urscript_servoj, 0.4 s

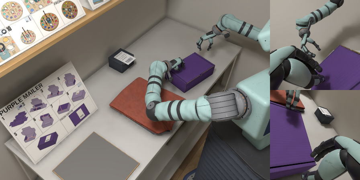R joints 57 46 -36 79 108 -82 3, 574 -174 130, -11 8 -99, 60 80 0, 34, tips 13 16 104, 18 62 105, 4 62 105. L joints 48 38 -42 82 133 -52 -54, 524 33 111, 8 -59 -81, -15 79 -59, 5, tips 13 -30 104, 18 -48 105, 3 -48 105. Torso joints 267. Base. Camera -343 845 1140, 60 -35 -72, -51 -86 0
servoj([0.9939, 0.8063, -0.6325, 1.3721, 1.8828, -1.4276, 0.0442]) # right
rq_move(148) # right
set_thumb([0.013, 0.016, 0.104]) # right
set_index([0.018, 0.062, 0.105]) # right
set_middle([0.004, 0.062, 0.105]) # right
servoj([0.8378, 0.6707, -0.7400, 1.4300, 2.3224, -0.9141, -0.9488]) # left
rq_move(238) # left
set_thumb([0.013, -0.030, 0.104]) # left
set_index([0.018, -0.048, 0.105]) # left
set_middle([0.003, -0.048, 0.105]) # left
set_torso([0.267])
set_base([0.000, 0.000, 0.0000])

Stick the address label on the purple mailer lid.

servoj([1.0354, 0.7431, -0.6620, 1.3479, 1.8821, -1.4458, 0.0270]) # right
set_thumb([0.013, 0.016, 0.105]) # right
set_middle([0.004, 0.063, 0.105]) # right
servoj([0.9158, 0.8453, -0.9115, 1.6045, 1.9258, -0.5345, -0.5456]) # left
rq_move(232) # left
set_thumb([0.013, -0.029, 0.104]) # left
set_index([0.018, -0.049, 0.105]) # left
set_middle([0.003, -0.050, 0.105]) # left
set_base([0.000, 0.000, 0.0003])
